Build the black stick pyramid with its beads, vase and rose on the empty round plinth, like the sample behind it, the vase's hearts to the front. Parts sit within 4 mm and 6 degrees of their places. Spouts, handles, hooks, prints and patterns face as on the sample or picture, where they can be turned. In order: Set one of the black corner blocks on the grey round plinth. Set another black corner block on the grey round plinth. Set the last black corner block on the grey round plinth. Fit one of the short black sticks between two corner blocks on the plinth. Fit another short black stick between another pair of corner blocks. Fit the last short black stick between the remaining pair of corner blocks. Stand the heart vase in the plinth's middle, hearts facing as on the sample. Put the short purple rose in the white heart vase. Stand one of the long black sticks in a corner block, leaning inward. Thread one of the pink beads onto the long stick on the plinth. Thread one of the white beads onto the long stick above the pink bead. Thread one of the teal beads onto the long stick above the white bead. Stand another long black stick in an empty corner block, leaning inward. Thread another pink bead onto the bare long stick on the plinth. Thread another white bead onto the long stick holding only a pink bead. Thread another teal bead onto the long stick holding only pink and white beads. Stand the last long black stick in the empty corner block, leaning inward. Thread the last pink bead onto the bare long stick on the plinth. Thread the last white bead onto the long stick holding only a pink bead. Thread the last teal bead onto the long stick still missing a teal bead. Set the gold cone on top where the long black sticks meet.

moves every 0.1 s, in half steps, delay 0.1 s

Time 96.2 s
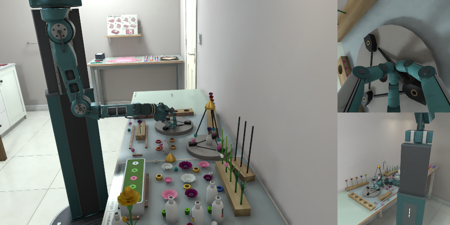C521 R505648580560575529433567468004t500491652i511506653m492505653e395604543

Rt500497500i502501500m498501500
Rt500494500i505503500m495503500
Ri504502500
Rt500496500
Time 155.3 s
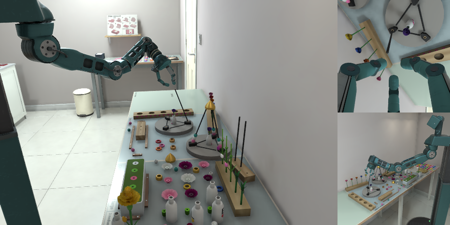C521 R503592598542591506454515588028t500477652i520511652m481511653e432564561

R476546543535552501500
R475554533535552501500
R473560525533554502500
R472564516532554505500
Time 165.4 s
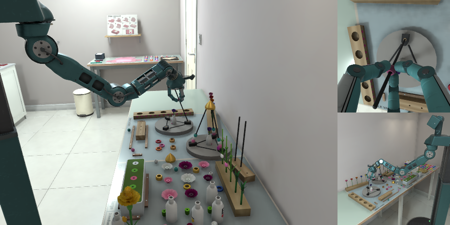C521 R514615589517594531451535420011t500485652i509505652m486508653e440587529

R522558494518494508500
R529576498510496506500
R530582499
R530576499502500499500
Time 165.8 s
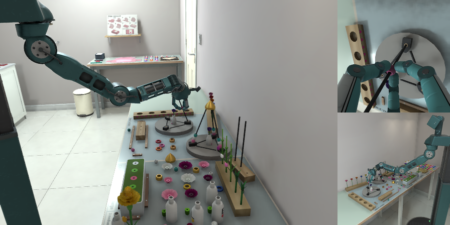C521 R519629589510590542452541423011t500485652i509505652m486508653e443585525

R520556498
R510532497
R503514498
hold
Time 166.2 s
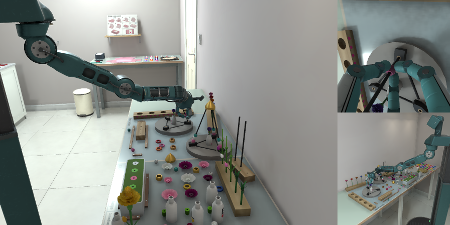C521 R523639588510590542452542423011t500485652i509505652m486508653e449577526

hold
Rt500501500m501499499
Rt500501500m501500500
Rt500499500i501500500m500500499
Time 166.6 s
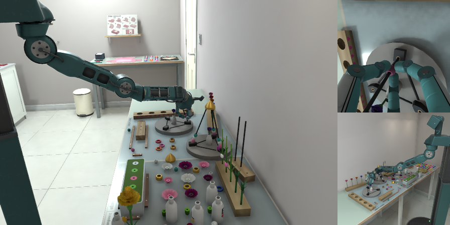C521 R523639588511590542452542423012t500484652i509505652m485508653e450576526

Ri501501500m500500499
Rt500498499i502501500m499500499
Rt500498499i503502500m498501500
Rt500495500i506504500m496502500
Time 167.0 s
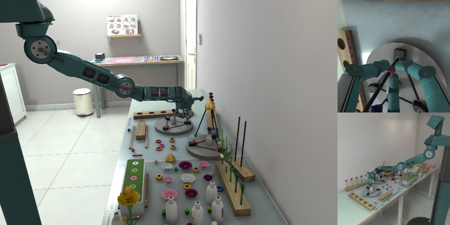C521 R523639588510590542452542423015t500482652i510506652m484509653e450576526

Ri507504500m497502500
Rt500498500m499501499
hold
Rt500501500m501500500
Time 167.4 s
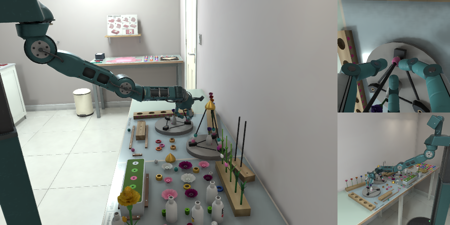C521 R523639588510590542452542423025t500479652i517510652m482511652e450576526

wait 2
R502492492
R503484485
R504480479
R503484480
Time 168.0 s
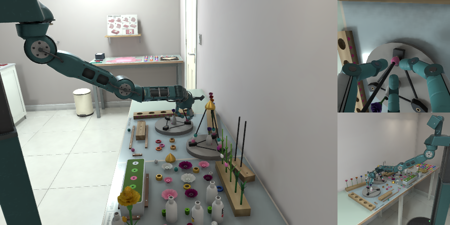C521 R523637587510590542452542423024t500479652i518510652m482510653e449578525

R502490487
hold
R500500500
hold
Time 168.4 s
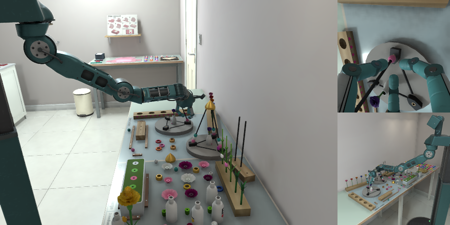C521 R524635584510590542452542423024t500479652i518510652m482510653e448580523

R500498500
R500490500e500490500
R500478500e500476500
R500462500e500464500
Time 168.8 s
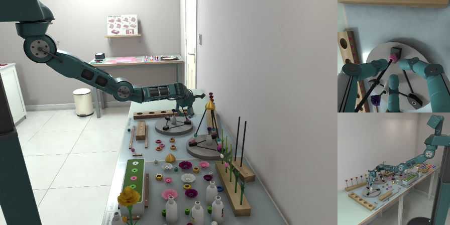C521 R524634584510590542452542423024t500479652i518510652m482510653e448580523

R500450500e498460501
R498448501e497460499
R497454499e498460501
R500458500e500458500
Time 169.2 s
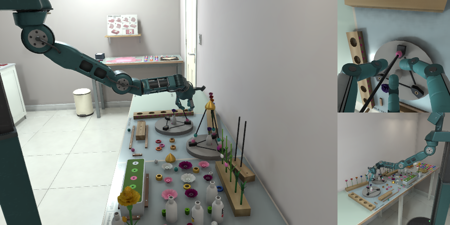C521 R524623584511590542452542423024t500479652i518510652m482510653e448571523

R500458500e500458500
R500458500e500458500
R500460500e500458500
R500466500e501458502
